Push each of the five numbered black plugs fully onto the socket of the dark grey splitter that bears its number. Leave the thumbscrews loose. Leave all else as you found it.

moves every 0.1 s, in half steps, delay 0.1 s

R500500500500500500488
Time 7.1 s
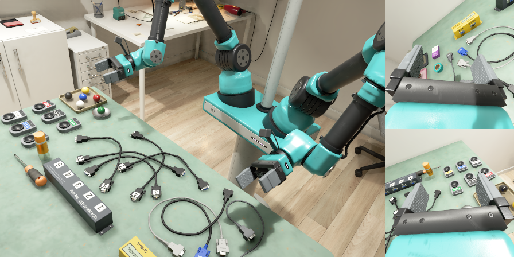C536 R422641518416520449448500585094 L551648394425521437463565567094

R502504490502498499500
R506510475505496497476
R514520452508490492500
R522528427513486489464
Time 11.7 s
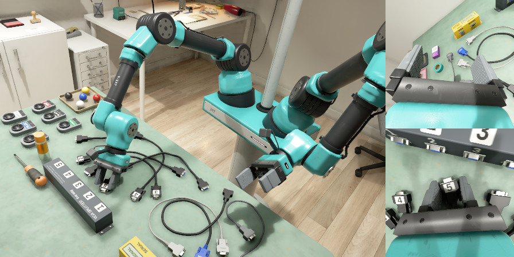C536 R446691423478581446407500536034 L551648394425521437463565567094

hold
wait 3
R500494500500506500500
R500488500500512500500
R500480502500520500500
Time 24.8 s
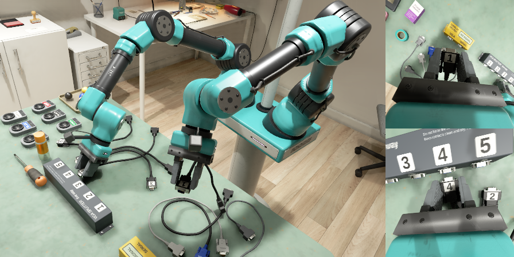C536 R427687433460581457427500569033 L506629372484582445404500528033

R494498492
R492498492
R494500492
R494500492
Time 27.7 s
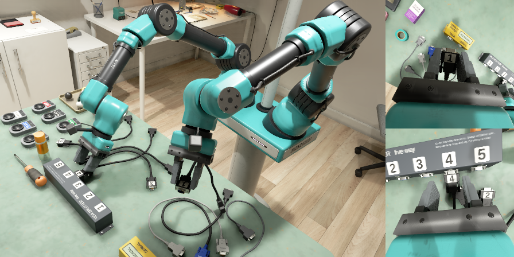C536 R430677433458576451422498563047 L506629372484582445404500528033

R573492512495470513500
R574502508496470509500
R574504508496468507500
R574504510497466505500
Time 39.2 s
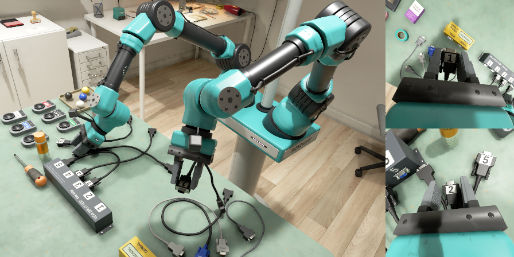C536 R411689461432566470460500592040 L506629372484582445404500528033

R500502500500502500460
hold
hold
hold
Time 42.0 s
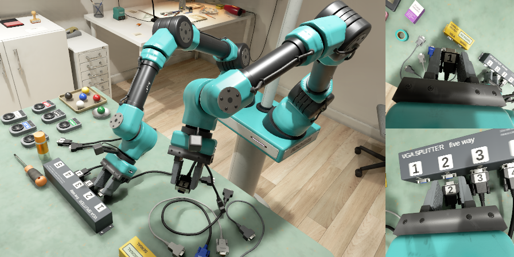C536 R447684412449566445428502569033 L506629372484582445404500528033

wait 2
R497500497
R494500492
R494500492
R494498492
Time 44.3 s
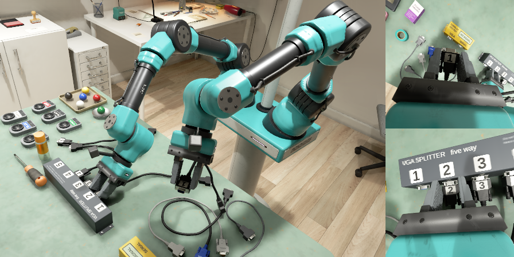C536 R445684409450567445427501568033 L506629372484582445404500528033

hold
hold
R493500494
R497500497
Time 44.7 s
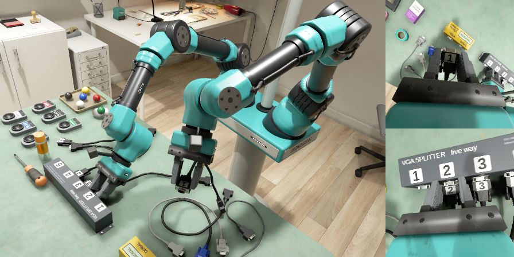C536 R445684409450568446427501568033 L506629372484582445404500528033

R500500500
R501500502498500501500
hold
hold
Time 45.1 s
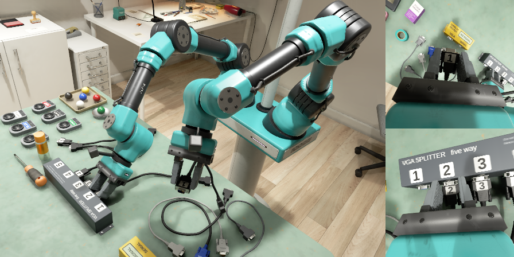C536 R445684409450566444427502568033 L506629372484582445404500528033

R501500502500500500514
hold
hold
hold
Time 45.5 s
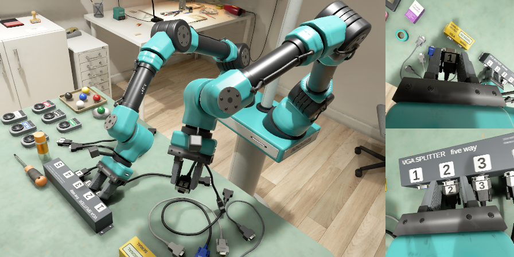C536 R445684409450566444427502568047 L506629372484582445404500528033

R502498500
R505486505
R505474514 L498500501
R496464534500508498500 L487500513
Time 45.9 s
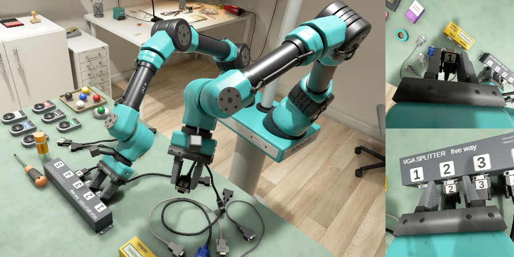C536 R445682410450566444427502568047 L506629372484582445404500528033

R481464555503518497500 L471502526
R460478571504524493500 L450504544
R444498579504530491500 L432506560
R434506587504534493500 L421506570
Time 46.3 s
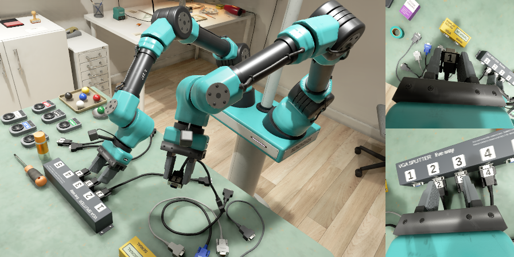C536 R441676420446568451435503576047 L500629377484582445404500528033

R439508584504532493500 L421506570
R439508584504532493500 L419506573
R439508584504532493500 L419506573
R439506584504532493500 L421512571500502498500
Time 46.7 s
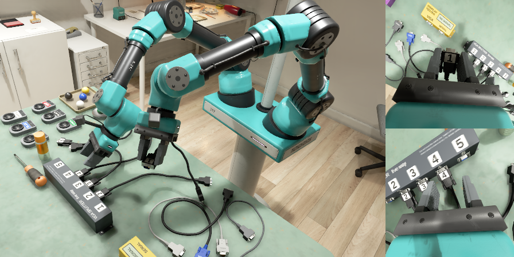C536 R426678441439573469458504591047 L480631394484582445404500528033

R438506586504534491500 L421522570500504498500
R439508584504534491500 L430544559500512500500
R439506582504532493500 L442568546502518500500
R444506579504530493500 L463592526502526500500
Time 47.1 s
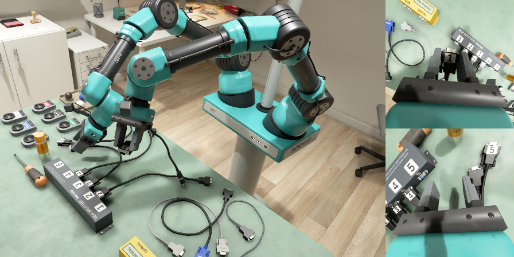C536 R412679460439578487482503598047 L464638408481582447406501534033

R451504568503526495500 L485602504500530500500
R464504549503520497500 L498606491500530500500
R475504535503514497500 L503610488502532500500
R490502516 L506602485502530500500
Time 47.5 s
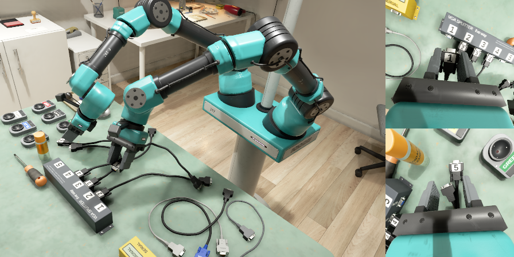C536 R403680473440580499500502600047 L460661409471583452415501553033

R497500505500502500500 L504598483500526500500
L496584483500518500500
R500500498 L490566483500510500500
L489546485
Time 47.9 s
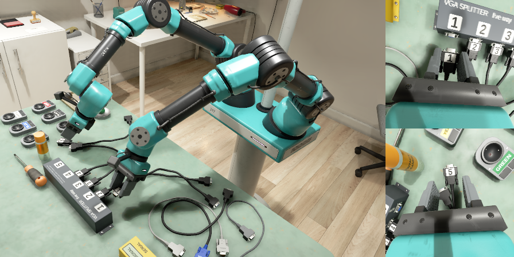C536 R402680474441581500502501600047 L460681406463583458426501567033

L491534487
L493516494
hold
hold
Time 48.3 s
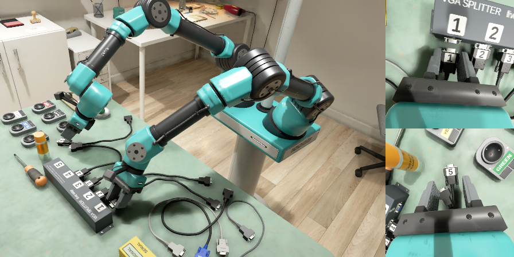C536 R402680474441581500502501600047 L458687403463583458426501568033

L500500500
hold
L497500495501500502500
L494500492
L494502492502500500500
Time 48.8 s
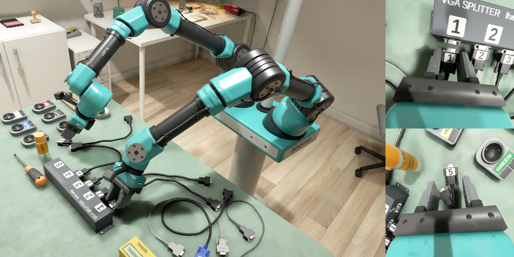C536 R402680474441581500502501600047 L458687403462583459426500567033

L494502492
L494500492
L494500492
L492500490
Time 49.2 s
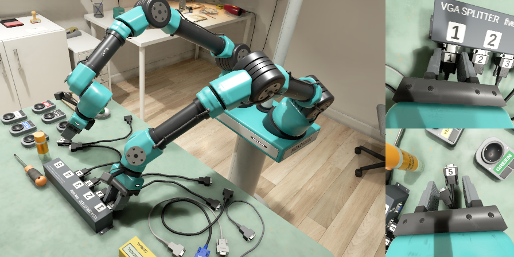C536 R402680474441581500502501600047 L457687401462583459426499567033

L489500487
L489500487
hold
hold
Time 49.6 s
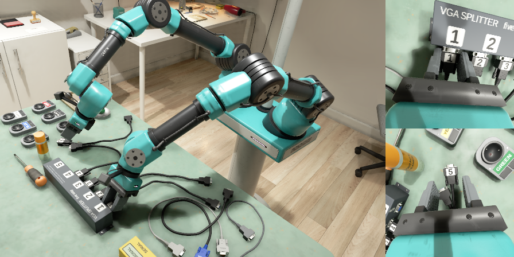C536 R402680474441581500502501600047 L456687400463584460426499567033

L497502497
L498500500
L500500500
L501500502
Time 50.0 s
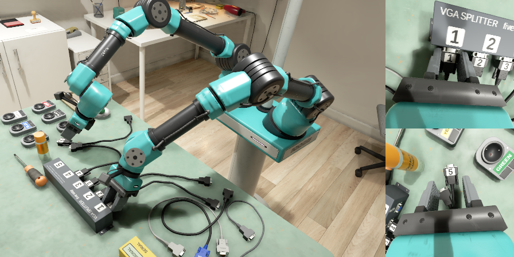C536 R402680474441581500502501600047 L456687400462583459426499567033

hold
hold
L500500500
hold
hold
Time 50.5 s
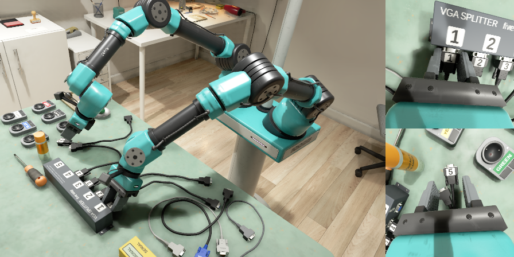C536 R402680474441581500502501600047 L456687400462583459426499567033

hold
L500500500500500500514
hold
hold
hold
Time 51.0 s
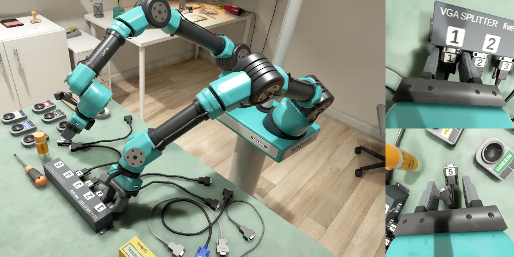C536 R402680474441581500502501600047 L456687400462583459426499567047

R496504501500500500497 L501494502
R487512501502504500500 L507480506
R479524501501506502500 L514462512
R475538502501506502500 L529440517
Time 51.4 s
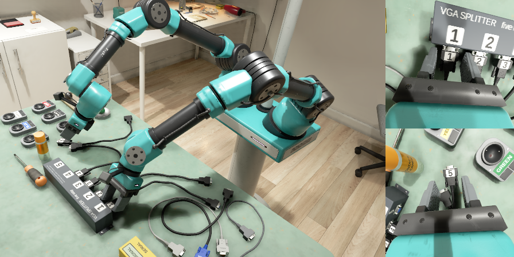C536 R400682474441580502504501600044 L457684401462583459426499567047

R474542504501506502500 L546430521502502499500
R479536501 L563434521502504499500
R487526501500500500460 L567446520502504499500
R494512501500500500460 L554464515
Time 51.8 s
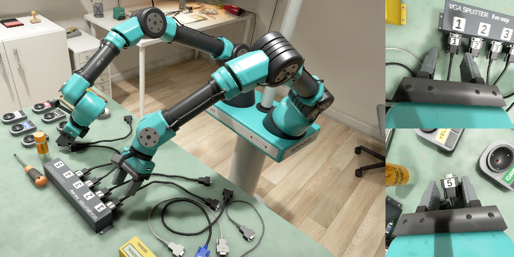C536 R395690475440580504507500600044 L468670406461583460427499569047

R500504500500500500460 L535478510500502498500
R500500498500500500466 L516492504
R500500500 L504496501500500498500
hold
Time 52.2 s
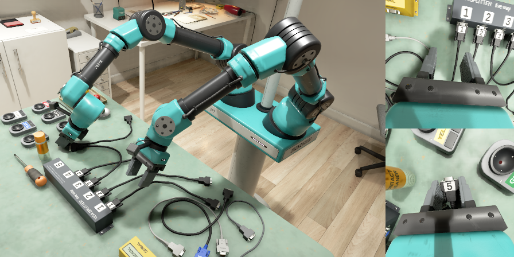C536 R395691475440580504507500600033 L474665408461584461428499570047

hold
hold
hold
R501484496
R504464493500498500500
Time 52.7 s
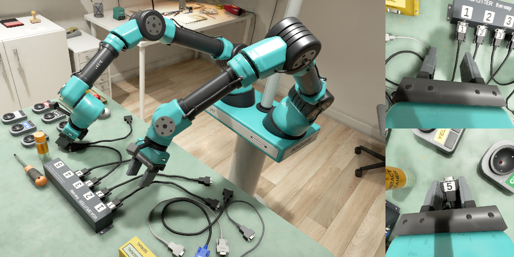C536 R395690474440580504507500600033 L474666408462584461428500570047

R512444482500494500500 L502500500
R521436474500488500500
R534454461500478500500
R543480451500470500500
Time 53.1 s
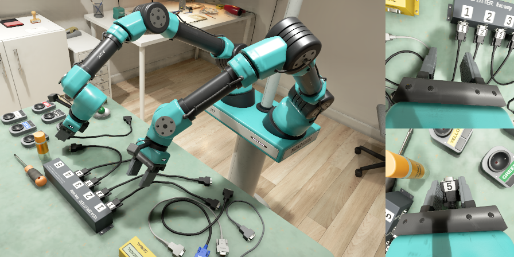C536 R399679469439580498497500600033 L474666408462584461428500570047

R548496448500466500500
R547498450500464500500
R544500453500464500500
R539500456498464500500
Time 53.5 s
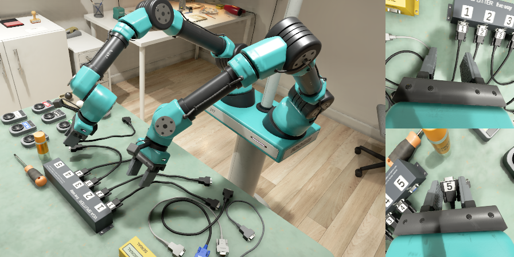C536 R409678458442579483471499596033 L474666408462584461428500570047

R534500463498464500500
R528498468500464500500
R523500473500464498500
R518502476500464498500
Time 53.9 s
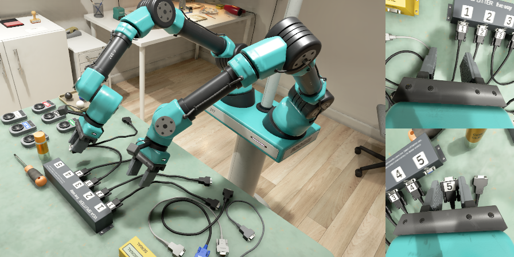C536 R416678450448579468447499585033 L474666408462584461428500570047

R516502477499464498500
R514506477498466500500
R501522478498476500500
R493540478500484500500
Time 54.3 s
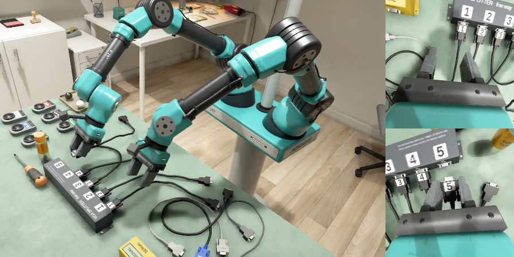C536 R418680445457579457429500570033 L474666408462584461428500570047

R488542481
R491530487
R495516495
hold
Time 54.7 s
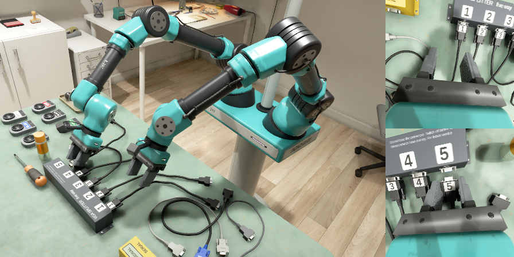C536 R416687442459579455426500568033 L474666408462584461428500570047

hold
hold
R498498500
R497498497500500498500
R493498494501500496500
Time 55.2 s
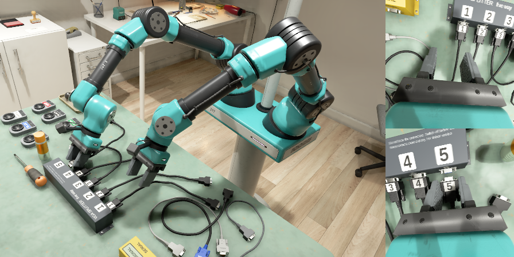C536 R416686442459580456426500568033 L474666408462584461428500570047

R491498494
R491500494
R494500492
R494500492
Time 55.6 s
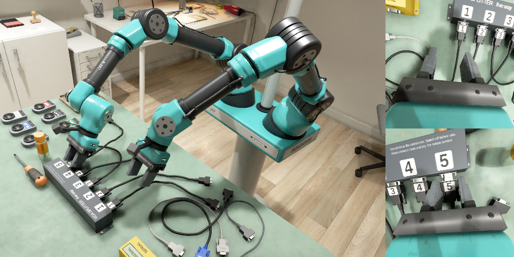C536 R415686441460581456426501568033 L474666408462584461428500570047

R490500489
R489500487
R488500489
hold
